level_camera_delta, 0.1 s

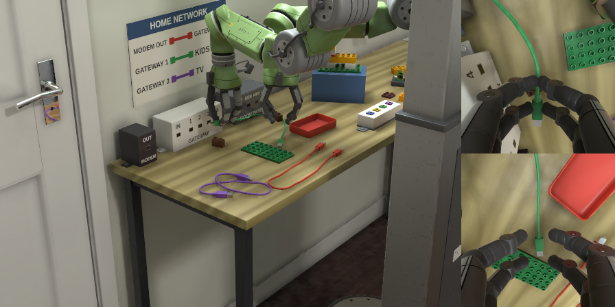R 119 685 1727, 0 100 0, 99 0 -17, 24, tips 18 -20 147, 18 20 147, -18 20 147, -18 -20 146. L -29 680 1709, 0 100 0, 55 0 -84, 0, tips 18 5 147, 18 -7 147, -18 -12 146, -18 11 146. Base. Camera 756, -1 42 91, 100 2 0

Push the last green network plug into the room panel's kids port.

R500510499500499500501i500500500m500501500r500499500 L500500500t500464474i500547460m500545465r500455465 B500500500
